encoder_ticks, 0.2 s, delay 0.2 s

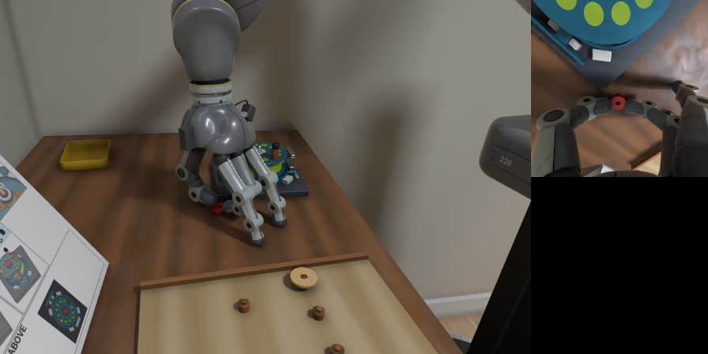R joints 67 52 55 106 -66 65 -134, 526 -213 811, -5 7 -100, -60 80 8, 18, tips 0 -24 158, 30 94 176, 0 18 160, -30 94 176. Torso joints 698. Base. Camera 639 310 1143, -30 -84 -46, -95 32 5
2809,2639,2676,3252,1296,2784,528,18,0,-24,158,30,94,176,0,18,160,-30,94,176,698,0,0,2048

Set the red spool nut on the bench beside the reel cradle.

2814,2628,2684,3252,1305,2794,520,27,0,-29,157,30,94,176,0,23,160,-30,94,176,698,0,0,2048
